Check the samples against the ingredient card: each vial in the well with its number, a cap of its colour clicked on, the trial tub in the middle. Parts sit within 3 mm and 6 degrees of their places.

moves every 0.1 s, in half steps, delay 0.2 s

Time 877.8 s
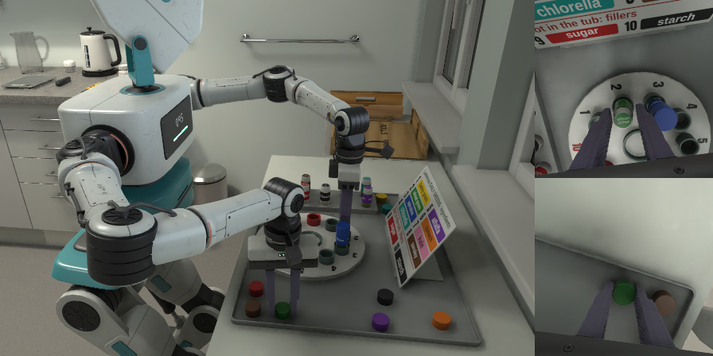C526 R504660417500600500400500496032e451581365 L545646478500600500486500401034e507573543

R502488502 L500486500
R507474509500498500500 L500472502
R521464532500492500500 L501450508
R536458556500486500500 L504436521500500500506
R549454573500482500500 L509444547
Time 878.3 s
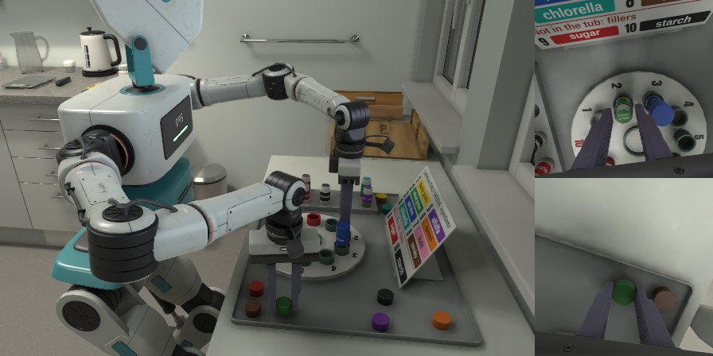C526 R505657418500600501400500495032e451580365 L545642479500600500486500401035e506572543

R552454578500482500500 L513462574
R552456580500480500500e566474565 L517486592
R554456580500480498500e561472571 L520502599
R554456580500480498500e557478574 L520512601
R554458580500480498500e552478580 L518516600
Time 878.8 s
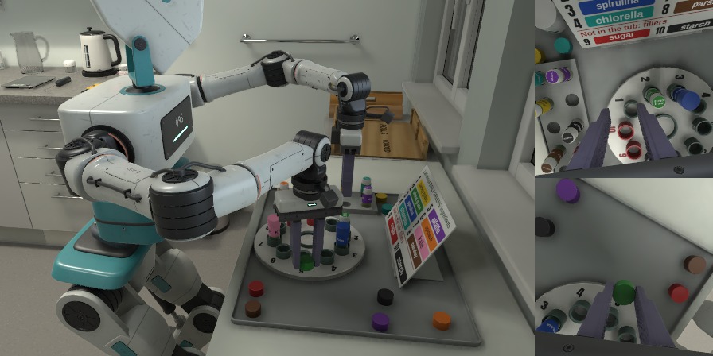C526 R518644439499600500403499478032e469575379 L548632496500600500486500401041e506566556

R554460580500480498500e548482583 L518518600e485506571
R556462580500480498500e543486589 L518518600e481506566
R556466582500480498500 L517514592e480508560
R556472582500480498500 L516514582e483508547
R553490576500482498500 L512510562
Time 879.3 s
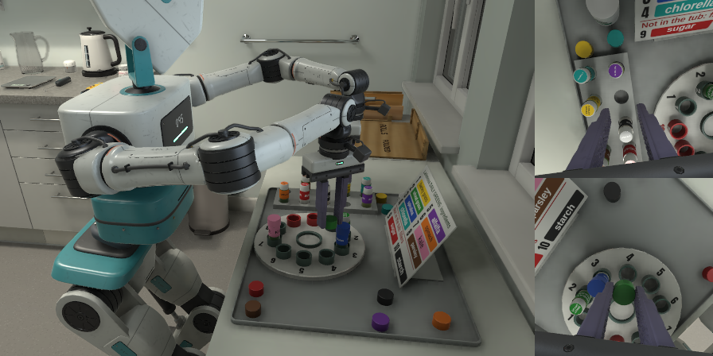C526 R533633461499600500409500459032e483569402 L553636524500600500486500401041e502568577

R546510565500484498500 L508506541
R530526541500490498500 L504504521
R516532518500496498500
R506522503 L500500500
hold
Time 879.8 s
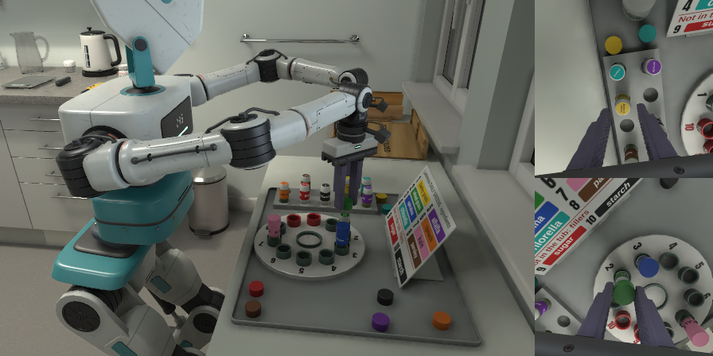C526 R544634478500600500415499447032e489571427 L555638536500600500486500401041e499570586

hold
R500500500
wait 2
R498510502
R496518504
R498522502
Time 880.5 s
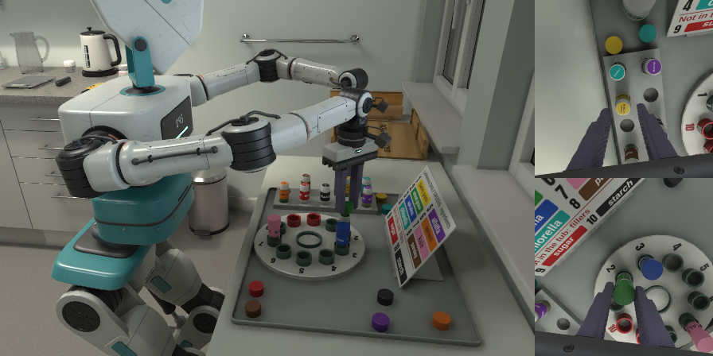C526 R545636478500600500415500447032e489572427 L555638536500600500486500401041e499570585

R500522500
R500522500
R500522500
R500522500
R500520500
